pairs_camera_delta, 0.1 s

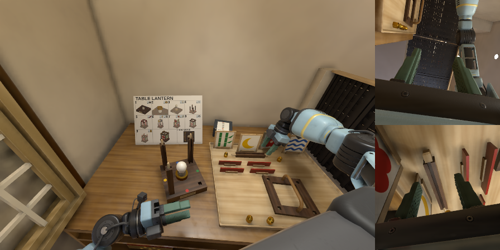R 421 126 744, -25 80 55, -4 56 -83, 54. L -5 254 418, 97 -13 19, 0 -82 -57, 52. Base. Camera 1455, 0 -82 -57

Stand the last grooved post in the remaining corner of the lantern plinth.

R: position x=-1 y=+7 z=+4 rotation rx=+0.0 ry=-0.1 rz=-0.1 grip=+3 | L: position x=+0 y=+0 z=+0 | base forward=+0 left=+0 turn_left=+0.0
